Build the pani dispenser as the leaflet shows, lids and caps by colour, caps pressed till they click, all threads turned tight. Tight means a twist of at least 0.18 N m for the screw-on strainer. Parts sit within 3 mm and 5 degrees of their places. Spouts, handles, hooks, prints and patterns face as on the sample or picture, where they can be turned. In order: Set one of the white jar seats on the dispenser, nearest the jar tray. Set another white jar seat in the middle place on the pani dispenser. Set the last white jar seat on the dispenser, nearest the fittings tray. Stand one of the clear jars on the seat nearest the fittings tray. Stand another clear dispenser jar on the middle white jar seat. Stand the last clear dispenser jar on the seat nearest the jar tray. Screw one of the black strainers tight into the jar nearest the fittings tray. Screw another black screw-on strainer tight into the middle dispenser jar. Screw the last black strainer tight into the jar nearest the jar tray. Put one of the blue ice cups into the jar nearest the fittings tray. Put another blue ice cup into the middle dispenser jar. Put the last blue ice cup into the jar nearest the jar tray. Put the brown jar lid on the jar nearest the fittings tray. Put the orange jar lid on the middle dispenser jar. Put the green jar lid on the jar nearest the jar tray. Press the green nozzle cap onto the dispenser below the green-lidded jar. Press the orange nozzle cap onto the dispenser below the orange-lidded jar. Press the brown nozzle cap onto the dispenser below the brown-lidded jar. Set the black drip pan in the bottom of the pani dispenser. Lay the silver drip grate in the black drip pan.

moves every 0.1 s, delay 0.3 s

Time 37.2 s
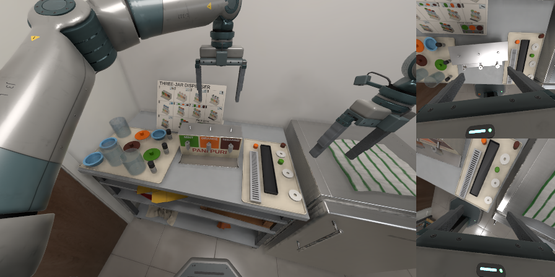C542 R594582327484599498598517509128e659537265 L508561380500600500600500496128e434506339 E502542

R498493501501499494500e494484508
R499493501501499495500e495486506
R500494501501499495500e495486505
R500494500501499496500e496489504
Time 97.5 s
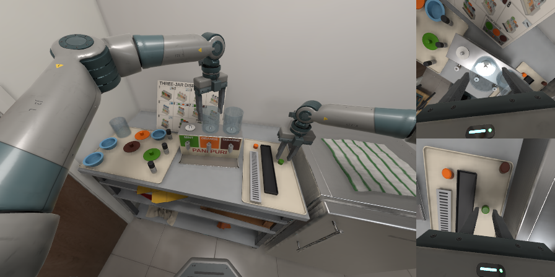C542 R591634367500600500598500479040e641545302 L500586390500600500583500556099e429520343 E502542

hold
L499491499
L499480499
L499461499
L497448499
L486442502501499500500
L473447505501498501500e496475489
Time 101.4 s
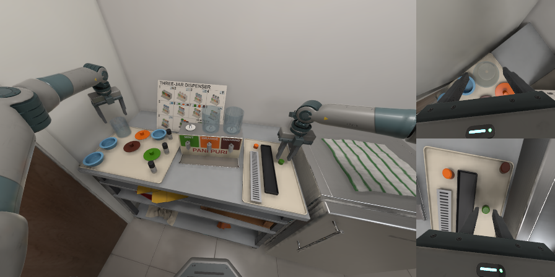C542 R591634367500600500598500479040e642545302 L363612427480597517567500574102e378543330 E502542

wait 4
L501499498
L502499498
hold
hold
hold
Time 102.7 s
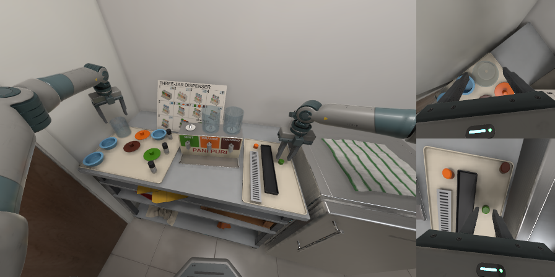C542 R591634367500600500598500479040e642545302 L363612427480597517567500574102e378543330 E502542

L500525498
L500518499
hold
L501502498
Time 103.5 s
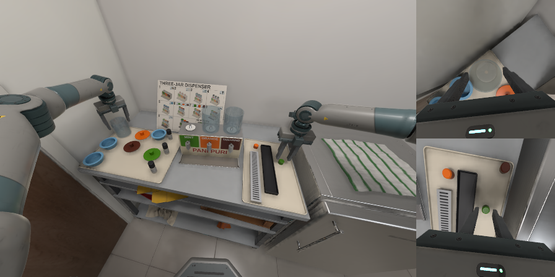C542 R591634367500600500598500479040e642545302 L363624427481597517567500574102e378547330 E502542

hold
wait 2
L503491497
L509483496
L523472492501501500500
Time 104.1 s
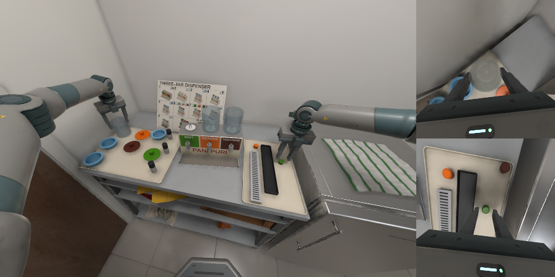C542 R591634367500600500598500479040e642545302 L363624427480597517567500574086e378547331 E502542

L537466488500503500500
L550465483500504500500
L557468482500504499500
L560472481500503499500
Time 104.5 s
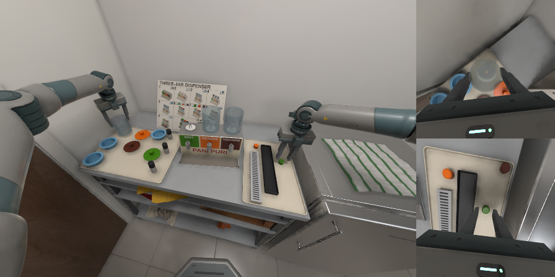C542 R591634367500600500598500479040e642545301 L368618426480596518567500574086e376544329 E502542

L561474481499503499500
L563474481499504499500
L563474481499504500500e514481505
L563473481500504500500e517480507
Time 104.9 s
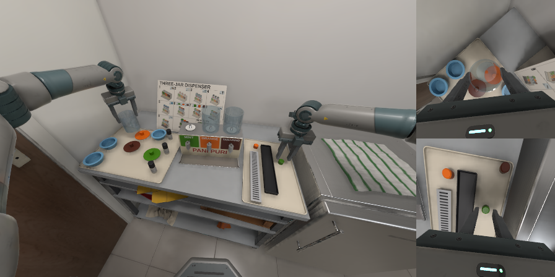C542 R591634367500600500598500479040e642545302 L387607420481596519571500571086e373536326 E502542

L562474481500504500500e520480509
L562474481500504499500
L561474481499504499500
L561474481499504499500
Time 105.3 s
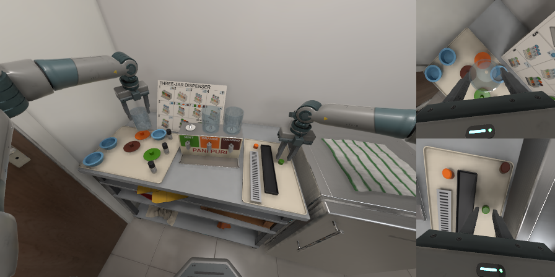C542 R591634367500600500598500479040e642545302 L409599414482596520574500567086e376529327 E502542

L561474481499504500500
L561474481500504500500
L562475481500504500500e535481511
L562475481500504500500
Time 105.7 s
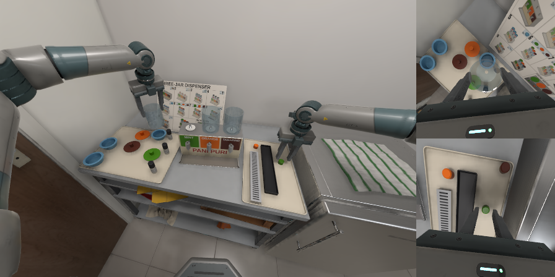C542 R591634367500600500598500479040e642545302 L431590407483597520577500564086e384523330 E502542

L562477481500504499500
L561483481500504499500
L558491481500504499500
L547497485500503500500
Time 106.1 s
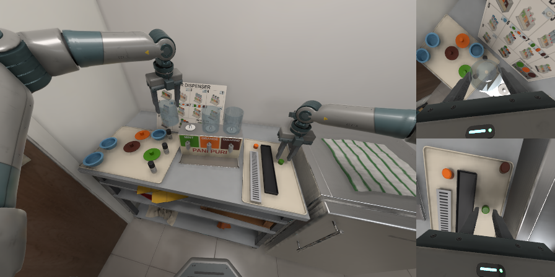C542 R591634367500600500598500479040e641545302 L453581401484597521580500560086e395516333 E502542

L533500489500502500500
L517500493
L506500496
hold
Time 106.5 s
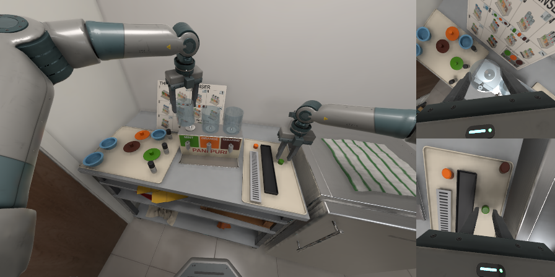C542 R591634367500600500598500479040e641545302 L472578395485597521582500557086e407512337 E502542

L499499499
hold
hold
hold
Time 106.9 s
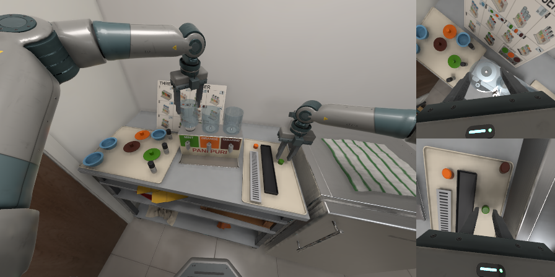C542 R591634367500600500598500479040e641545302 L475579394485597521583500556086e411512337 E502542

L498499499
L497499499
hold
hold
L499499499
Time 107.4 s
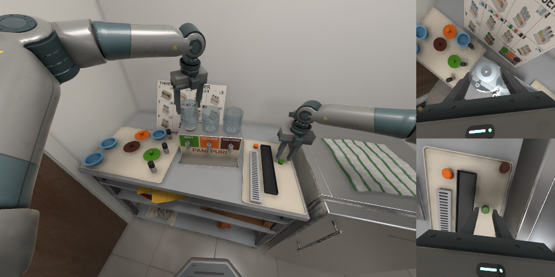C542 R591634367500600500598500479040e641545302 L475579394485597521583500556086e411512337 E502542

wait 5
L499500498
L499502498
L499505498
L498508498
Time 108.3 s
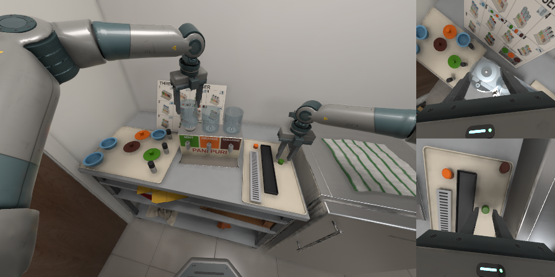C542 R591634367500600500598500479040e641545302 L475579394485597521583500556086e410512337 E502542

L498510498
L499511499
L499510499e502504502
L499509499
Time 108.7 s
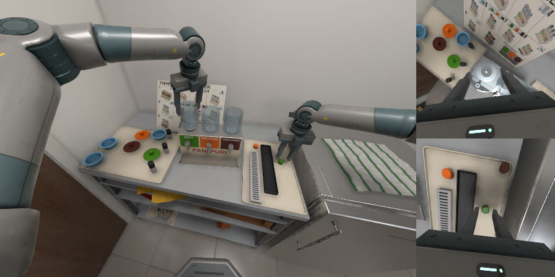C542 R591634367500600500598500479040e641545302 L475581394485597521583500556086e410513338 E502542

L499506498
hold
L499500499
hold
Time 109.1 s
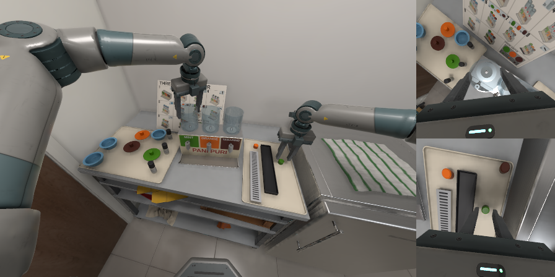C542 R591634367500600500598500479040e641545302 L475585394485597521583500556086e410514338 E502542

hold
L499499499500500500513
hold
hold
hold
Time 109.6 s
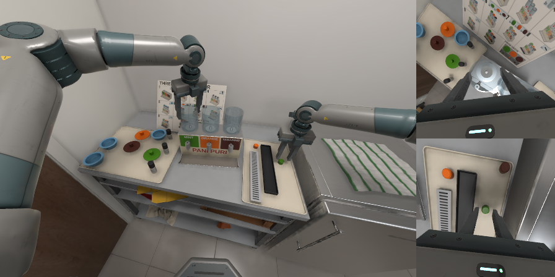C542 R591634367500600500598500479040e641545302 L475585394485597521583500556086e410515338 E502542

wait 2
L499491499
L499481499
L498464498500498499500
L496454497500495499495
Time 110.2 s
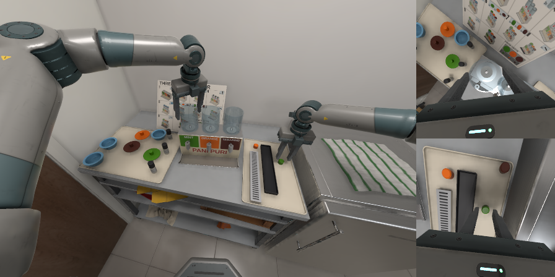C542 R591634367500600500598500479040e641545302 L475585394485597521583500556099e410515338 E502542

L492457496499489499500
L487469495499483499495
L484483495498479498500
L483490495498477498496
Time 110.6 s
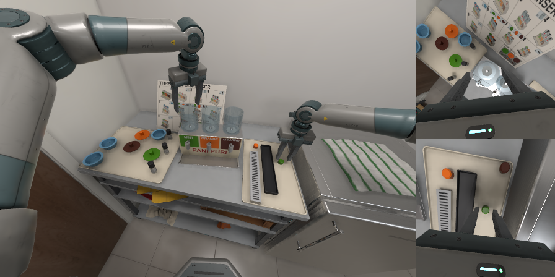C542 R591634367500600500598500479040e641545302 L474573394485597521581500559094e410510337 E502542

L483495495498477497500
L484497494498477497495
L484499494498476497500e495499498
L484500494498476497496
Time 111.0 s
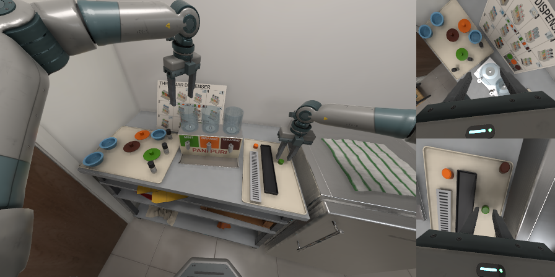C542 R591634367500600500598500479040e641545302 L469567392483598514563500577085e410506335 E502542

L484502494499477497500
L484505494499477497496
L484509494499477497500
L484513494499477497495
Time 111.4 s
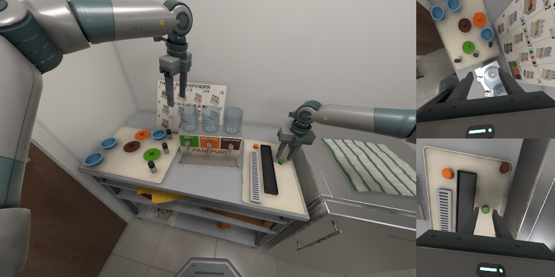C542 R591634367500600500598500479040e641545302 L464567391484598507538500592076e408506334 E502542

L485519495500477497500
L485524495500477497496
L486530495500477497500
L485533495500477497496
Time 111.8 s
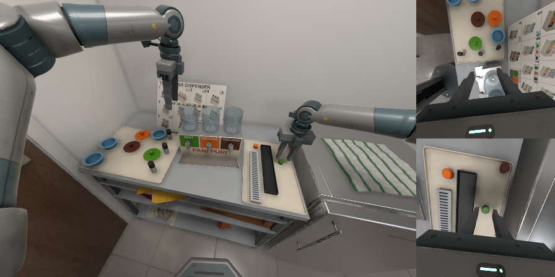C542 R591634367500600500598500479040e641545302 L459571389486599502511500599067e403507333 E502542

L485535495501477497500e483516499
L485535496501476496495e483515498
L485535496501476496500
L485535496501476496496
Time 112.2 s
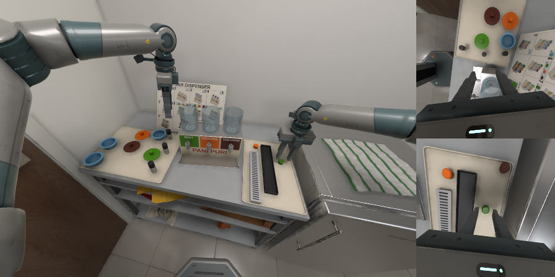C542 R591634367500600500598500479040e641545302 L454582388489599498482500598059e397512333 E502542

L485536496502477497500
L485535496502477497495
L486535496502477497500
L486537496502477497496
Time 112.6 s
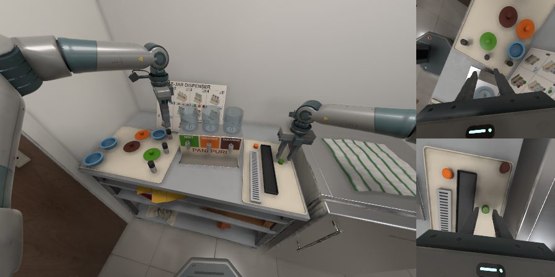C542 R591634367500600500598500479040e641545302 L449594387495600497454500589050e390517332 E502542

L486540497502478498500
L487543497502479498500
L490539498502484499500e493516500
L494530498501490499500
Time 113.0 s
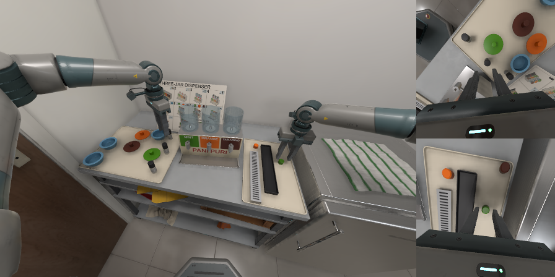C542 R591634367500600500598500479040e641545302 L444607386499600499431500573041e384523330 E502542

L497517498
hold
hold
hold
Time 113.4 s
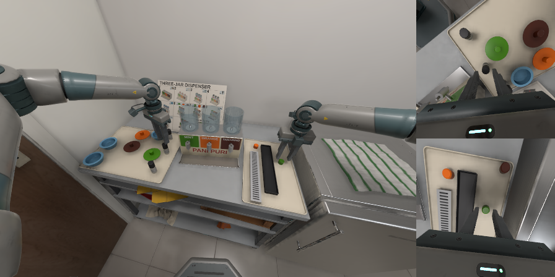C542 R591634367500600500598500479040e642545302 L441620385500600500419500559041e380529329 E502542

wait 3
L500503500501500500500
L499509500
L499516500
L499520499
L500518499
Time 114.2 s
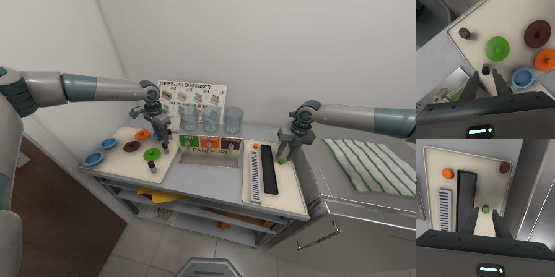C542 R591634367500600500598500479040e641545302 L441622385500600500419500559041e380530330 E502542

L500514499
hold
hold
hold
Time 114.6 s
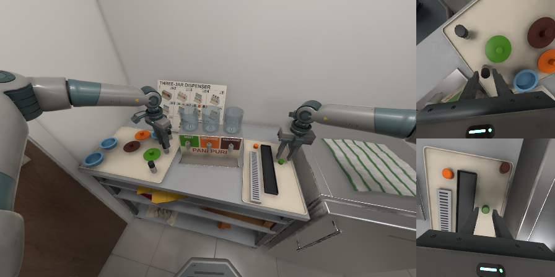C542 R591634367500600500598500479040e641545302 L441628385500600500419500559041e380534331 E502542

L500500499500500500478
hold
hold
hold
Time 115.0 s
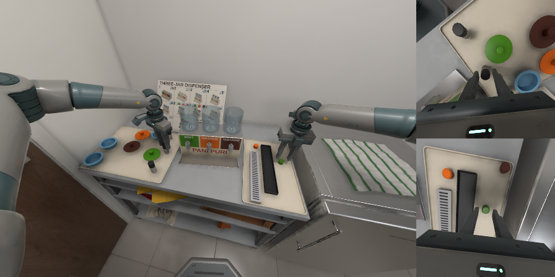C542 R591634367500600500598500479040e641545302 L441630386500600501419500559041e380535331 E502542

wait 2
L501491498500499500500
L503482496500496500500
L509468492500490500500
L515461487500483500500
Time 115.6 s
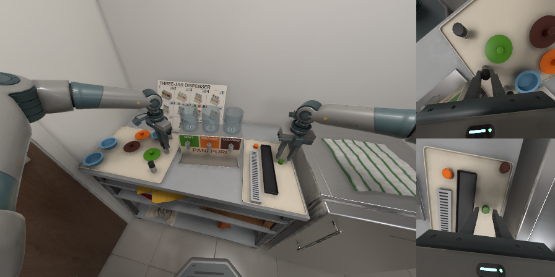C542 R591634367500600500598500479040e641545302 L441630386500600501419500559025e381535331 E502542

L520459485500479500500
L523462484500477500500e512474500
L523465486500476500500e514475501
L523467486500476500500e515476501
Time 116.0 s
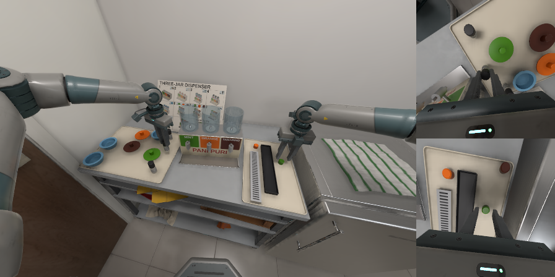C542 R591634367500600500598500479040e642545302 L443622383500600501413500550025e381530330 E502542

L524468488500476499500e516478502
L525468488500477499500
L525469490500477499500
L525470491499477500500
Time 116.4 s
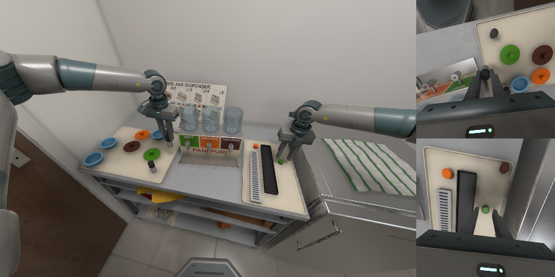C542 R591634367500600500598500479040e641545302 L451609378500600501403499523025e384521329 E502542

L525471492499476500500
L525471493500476500500
L526471494500476500500
L526470495500476500500
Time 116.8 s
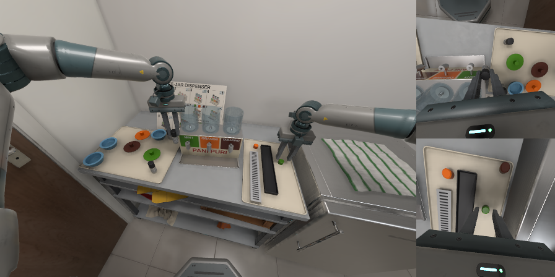C542 R591634367500600500598500479040e641545302 L460599375500600501400500495025e390513330 E502542

L527470496500477500500
L527470498500477500500
L528470499500477499500
L528469500500476499500e531479498
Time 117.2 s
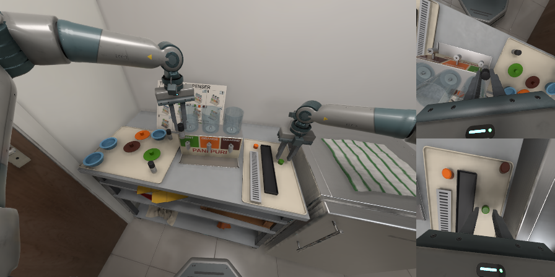C542 R591634367500600500598500479040e641545302 L470589373500600500406500466025e398505330 E502542

L528468501501476499500
L528468502501476500500
L529468503500477500500
L530470505500477500500
